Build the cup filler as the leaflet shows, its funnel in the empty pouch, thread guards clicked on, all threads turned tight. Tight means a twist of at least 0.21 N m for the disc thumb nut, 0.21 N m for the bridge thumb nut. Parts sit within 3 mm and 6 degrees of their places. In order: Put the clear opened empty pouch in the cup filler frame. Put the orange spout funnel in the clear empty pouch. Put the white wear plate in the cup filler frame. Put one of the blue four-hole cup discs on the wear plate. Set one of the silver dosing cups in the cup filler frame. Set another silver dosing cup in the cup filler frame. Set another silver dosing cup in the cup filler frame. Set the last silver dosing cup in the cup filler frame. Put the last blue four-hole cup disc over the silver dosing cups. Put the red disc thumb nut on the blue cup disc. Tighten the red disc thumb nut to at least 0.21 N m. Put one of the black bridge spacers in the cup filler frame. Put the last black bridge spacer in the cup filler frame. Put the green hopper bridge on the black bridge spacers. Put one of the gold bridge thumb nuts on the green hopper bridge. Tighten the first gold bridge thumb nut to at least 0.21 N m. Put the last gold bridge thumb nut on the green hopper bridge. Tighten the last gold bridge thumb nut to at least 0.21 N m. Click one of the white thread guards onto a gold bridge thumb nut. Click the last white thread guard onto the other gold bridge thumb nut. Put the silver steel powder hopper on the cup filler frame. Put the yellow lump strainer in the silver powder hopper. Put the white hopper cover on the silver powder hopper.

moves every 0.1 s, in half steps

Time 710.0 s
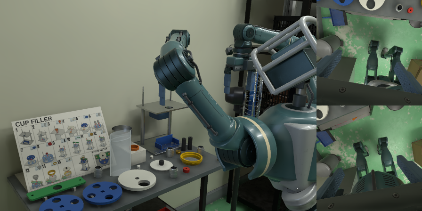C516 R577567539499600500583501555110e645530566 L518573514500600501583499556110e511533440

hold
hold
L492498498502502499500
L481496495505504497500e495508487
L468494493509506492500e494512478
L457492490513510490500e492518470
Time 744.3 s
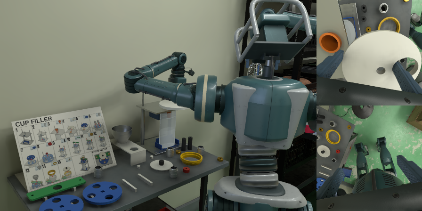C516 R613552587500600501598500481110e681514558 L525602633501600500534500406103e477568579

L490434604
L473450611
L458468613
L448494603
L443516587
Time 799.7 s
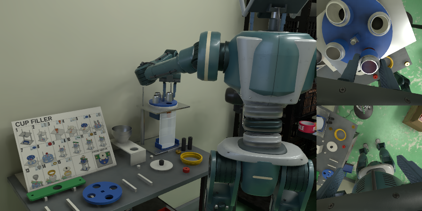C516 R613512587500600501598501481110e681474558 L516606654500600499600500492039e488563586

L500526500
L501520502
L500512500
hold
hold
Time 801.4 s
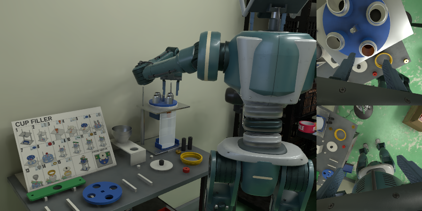C516 R613512587500600500598501481110e681474558 L518601648500600500600500492061e485561583

L513546405
L513558401
L508564397497502499500e453462432
L504562397499504498500
L497560394500504500500
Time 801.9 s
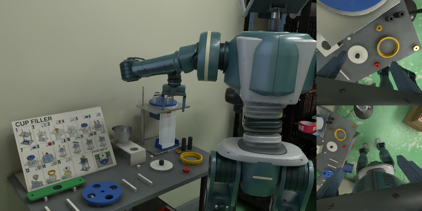C516 R613512587499600500598501481110e681474558 L520616621500600500600500491090e472554564

L495556393500504500500
L492552392499506498500
L489550391499508498500
L484546390498508501500
L481544389498510501500
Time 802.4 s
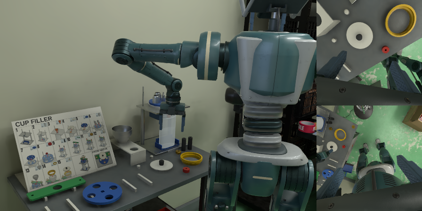C516 R613512587500600500598501481110e681474558 L517631591499600500599501484090e467534556

L475540390500512500500
L471538388499514498500
L465534389499516498500
L459530390500516500500
L455526395500518500500
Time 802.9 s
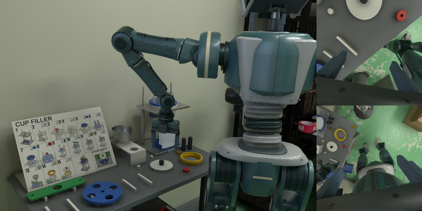C516 R613512587500600500598501481110e681474558 L508641561499600500596501471090e468523555

L448526396500522500500
L439524399500526500500
L433522405500526500500
L422522411500528500500
L414522420500528500500
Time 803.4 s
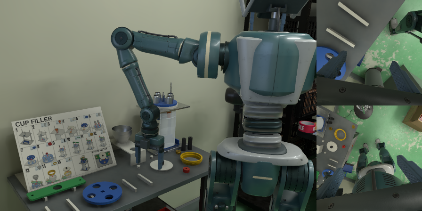C516 R613512587499600500598501481110e681474558 L491648534499600500586501450090e467524552

L403526433500530500500
L396528450500530500500
L390534472500528500500
L390538493500526500500
L403540511500520500500
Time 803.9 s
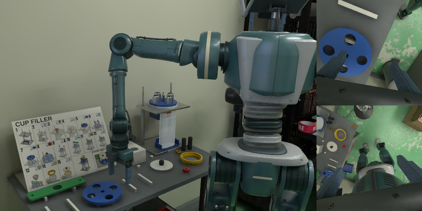C516 R613512587499600501598501481110e681474558 L462656522499600500570501428090e466531550

L416538522501516502500
L439528523501510502500
L461518517500506500500
L480510509
hold
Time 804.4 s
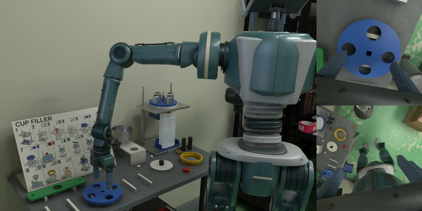C516 R613512587500600501598501481110e681474558 L448663527499600500563501422090e466539551

hold
hold
L500514500
L500528500
L500534500
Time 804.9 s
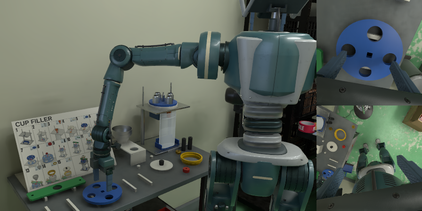C516 R613512587500600501598501481110e681474558 L448666527499600500563501423090e466542551

L500534500
L503530501
L501522502
hold
L500502500
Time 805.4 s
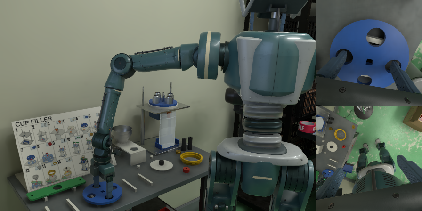C516 R613512587500600501598501481110e681474558 L448673527499600500563501423090e467549550

L499500498501500502460
L500500500500500500460
L500500500500500500460
L498500501500500500460
L500500500500500500490
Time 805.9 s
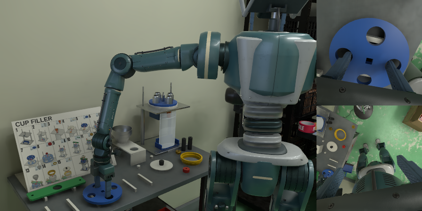C516 R613512587500600501598501481110e681474558 L447673527499600500563501423072e467549550

L500500500500500500490
L500500500500500500490
hold
hold
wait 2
L503486498
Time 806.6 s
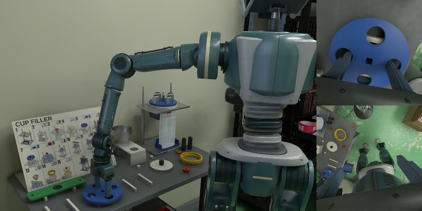C516 R613512587500600501598501481110e681474558 L448672527499600501563501423072e467549550

L509472495500498500500
L526480485500494500500
L551496476500490500500
L581502477500484500500
L604498489500478500500
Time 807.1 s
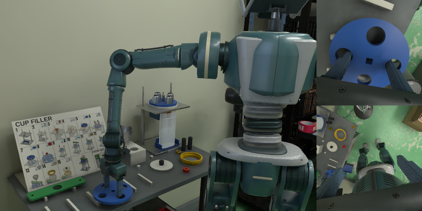C516 R613512587500600501598500481110e681474558 L461670523498600501571502429072e467545550

L613488510500474500500
L613476530502474499500
L608466545501472497500
L602460555499470498500
L594456564500470500500
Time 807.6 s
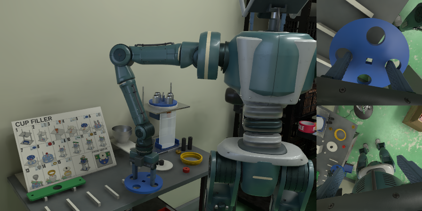C516 R613512587500600501598500481110e681474558 L491662533499600501587502451072e466539551

L589452569500470500500
L584448576500468500500
L576448579500468500500
L573446581499468498500
L570444584499468498500
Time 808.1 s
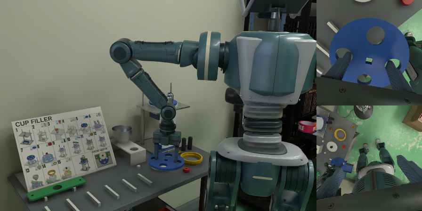C516 R613512587500600501598500481110e681474558 L513648555499600500598502479072e466534552

L562444586502468499500
L560442590502468499500
L555440593500468500500
L552440592500470500500
L547438595500470500500
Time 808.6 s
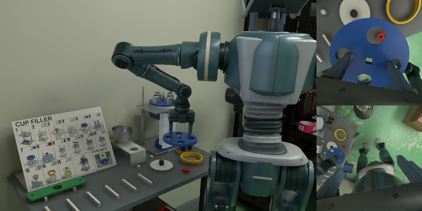C516 R613512587500600501598500481110e681474558 L528631580498600500600501509072e467539555

L542438598500470500500
L535438599502472499500e518536545
L530438602502474499500e522532552
L523438602500474500500e526532554
L517438603500474500500e529528555
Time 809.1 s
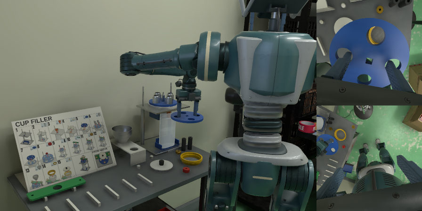C516 R613512587500600501598501481110e681474558 L537614608499600500594501535072e472549568

L509438605502476499500e530518554
L501438607502478499500
L491440606500480500500
L480440608500480500500
L466444602503482501500
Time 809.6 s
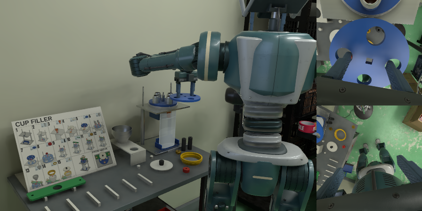C516 R613512587500600501598501481110e681474558 L535597636500600499585500553072e481553583

L453448600503484501500
L437456595503486501500
L426462588501486502500
L418470574501488502500
L421480556503492501500
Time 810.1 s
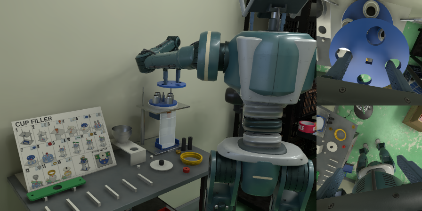C516 R613512587500600501598501481110e681474558 L516587659501600499578500563072e488550591

L435488539503494501500
L456494525
L477496513
L491498505
hold
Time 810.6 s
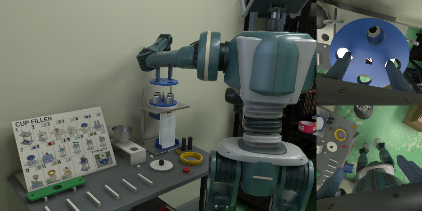C516 R613512587500600501598501481110e681474558 L508586664501600500576500564072e489548593

hold
hold
L499508498
L501518497
L501522497
L499524498e495502496
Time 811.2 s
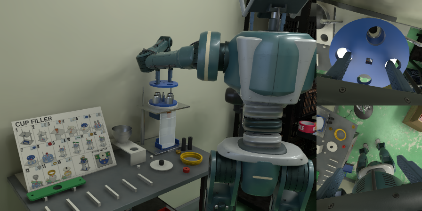C516 R613512587500600500598501481110e681474558 L508589663500600500576500564072e489549592

L500530500e497506495
L500534500e499508498
L501542502
L500544500
L502536499
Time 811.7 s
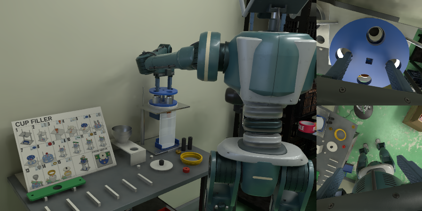C516 R613512587500600500598501481110e681474558 L508600663500600500576500564072e488552591

L500524500
L500512500
hold
hold
hold
L500498500500500500518
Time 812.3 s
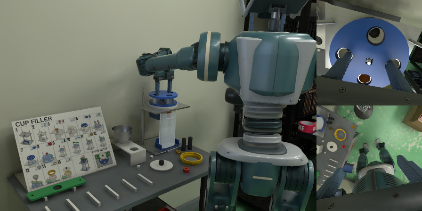C516 R613512587500600501598501481110e681474558 L508603663500600500576500564072e489553591

hold
hold
hold
hold
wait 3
L503482494
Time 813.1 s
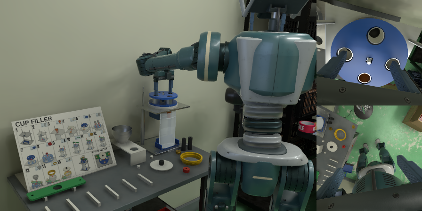C516 R613512587500600501598501481110e681474558 L508603663500600500576500564090e489553591

L510464485500500500460
L526460460500498500460
L545470433500498500460
L554490412500498500467
L558512403500496500500
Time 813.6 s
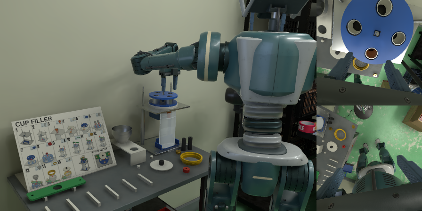C516 R613512587500600500598501481110e681474558 L517596650500600501576500565063e482551584

L557536401
L552554404497496499500
L543570409497494499500
L537578415500494500500
L532586418499494498500
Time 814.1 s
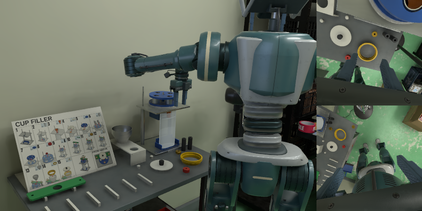C516 R613512587500600500598501481110e681474558 L530611626499600501573500569048e476552574

L525590422499494498500e492508477
L521594426500494500500e495512482
L517596428500494500500
L514596430499494498500
L512596431500494500500
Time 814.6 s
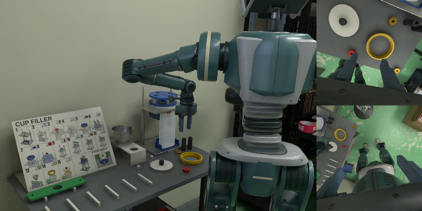C516 R613512587500600500598501481110e681474558 L535637606499600501569500573048e475557568

L509596431500494500500
L506596433500494500500
L504588438
L504578445500498500500
L502556460
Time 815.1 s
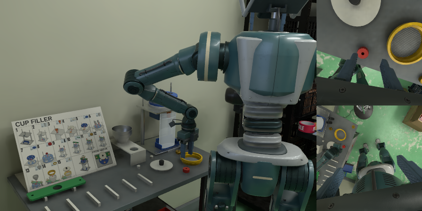C516 R613512587500600501598501481110e681474558 L536662588498600501566500576048e477568564

L501538474
L500518488
L501504497
L500500500
hold
L500502500
L500514500
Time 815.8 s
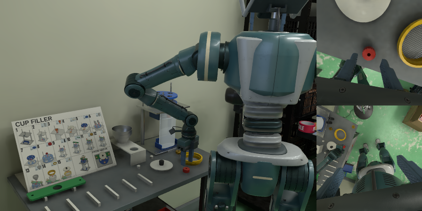C516 R613512587500600501598501481110e681474558 L537667584498600501565500576048e478571563

L500528500
L499536498499500498500e510514506
L500536500
L500530500
L499522498
